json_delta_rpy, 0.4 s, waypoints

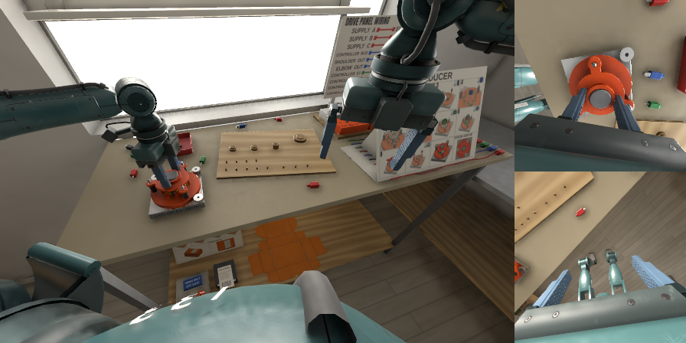R 408 -86 219, 0 0 -100, 0 -100 0, 110. L 394 337 78, 0 0 -100, 99 16 0, 49. Base. Camera 109 22 425, 71 19 -68, 26 -97 0

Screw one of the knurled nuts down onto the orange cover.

{"left": {"position": {"x": 0.0, "y": 0.0, "z": 3.9}, "grip": 0.58}, "base": {"forward": 0.0, "left": -0.1, "turn_left": 0.0}}
